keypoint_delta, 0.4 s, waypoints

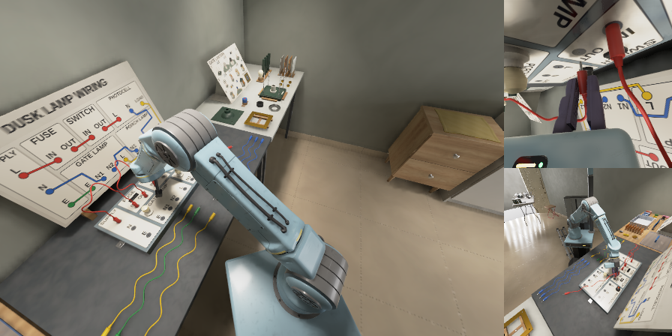R -405 600 489, -32 77 55, -86 0 -51, 12. Base. Camera 678, 0 76 65, 100 0 0

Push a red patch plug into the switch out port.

R500512500491500495510500506 B500500500
